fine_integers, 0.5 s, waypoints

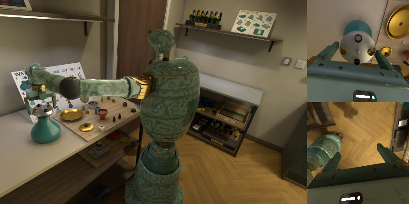R 192 -568 175, 0 0 -100, 0 -100 0, 110. L 520 510 183, 2 -1 -100, -18 -98 0, 110. Base. Camera -384 918 716, 44 -78 -44, -83 -54 13
19155,-56834,17481,-31415,1,15,11000,52016,51028,18266,31248,-2797,248,11000,0,0,0

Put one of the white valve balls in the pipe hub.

19149,-56833,17479,-31415,1,7,11000,51888,50583,21592,31255,-2808,242,11000,8,-20,-1
